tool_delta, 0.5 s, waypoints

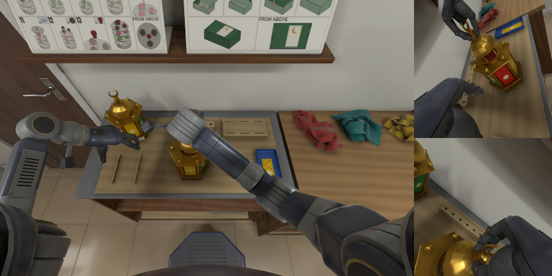R -61 540 364, 1 100 2, -3 -2 100, 14, tips 15 31 124, 24 59 125, 6 60 125, -10 43 56, -22 42 50. L -298 570 302, 0 100 0, -87 0 -50, 96, tips 15 13 123, 23 -104 125, 6 -106 125, -10 -40 66, -21 -39 59. Base. Head 0 57. Camera 819, 0 84 54, 100 0 0

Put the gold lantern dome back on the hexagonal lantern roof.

R510497515500501503487t501519494i498492498m499489495r500500500l501500500 L501500500t500501500i500498499m500500500r500500499l500500500 B500500500
